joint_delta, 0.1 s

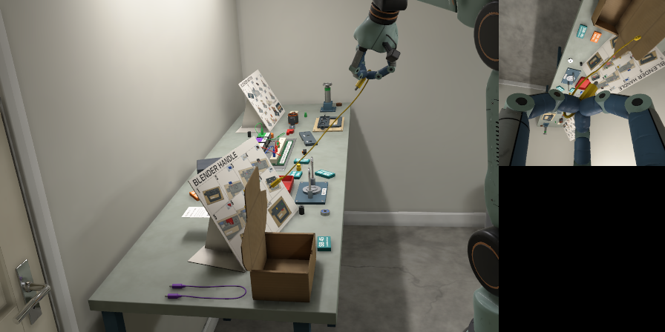R joints 63 -8 87 8 72 -56, 239 -375 1397, 26 -38 -89, 95 -6 30, 1, tips 0 -11 133, 5 2 130, -8 5 134. Torso joints 306. Base. Camera 234 824 1629, 22 -91 -34, -97 -21 -9

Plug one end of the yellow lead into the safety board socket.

R500501499500500500499t500506495i496498498m509494493 B504478500
